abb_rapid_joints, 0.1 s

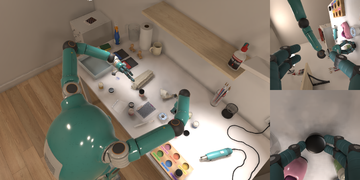R joints 109 42 -94 55 -77 74 -131, 649 -174 24, 0 0 -100, 97 -26 0, 34, tips 0 -26 145, 12 25 146, -12 24 146. L joints 108 90 -105 105 25 60 36, 469 150 258, 0 -100 0, 34 0 -94, 57, tips 0 38 146, 12 -36 147, -12 -36 147. Torso joints 401. Base. Camera -59 -478 1305, 38 42 -82, 77 -64 3
T_ROB_R: MoveAbsJ [108.8,42.2,-94.4,54.8,-76.7,73.5,-130.8], vmax, fine, tool0;
T_ROB_R: g_MoveTo 33.5;
T_ROB_R: Set_thumb [0.0,-25.9,144.7];
T_ROB_R: Set_index [11.5,25.0,146.2];
T_ROB_R: Set_middle [-11.5,24.4,146.2];
T_ROB_L: MoveAbsJ [107.5,89.6,-105.1,104.9,25.1,59.9,36.1], vmax, fine, tool0;
T_ROB_L: g_MoveTo 56.9;
T_ROB_L: Set_thumb [0.0,37.5,145.7];
T_ROB_L: Set_index [11.5,-36.4,146.8];
T_ROB_L: Set_middle [-11.5,-36.4,146.8];
Set_torso [401.1];
Set_base [0.0,0.0,0.0];

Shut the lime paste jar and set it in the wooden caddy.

T_ROB_R: MoveAbsJ [111.9,44.4,-93.4,56.4,-75.8,77.0,-130.8], vmax, fine, tool0;
T_ROB_R: g_MoveTo 18.8;
T_ROB_R: Set_thumb [0.0,-0.9,134.7];
T_ROB_R: Set_index [11.5,4.0,139.2];
T_ROB_R: Set_middle [-11.5,5.4,140.2];
T_ROB_L: g_MoveTo 57.1;
T_ROB_L: Set_thumb [0.0,37.6,145.9];
T_ROB_L: Set_index [11.5,-36.5,146.9];
T_ROB_L: Set_middle [-11.5,-36.5,146.9];
Set_base [-0.1,-0.2,0.0];
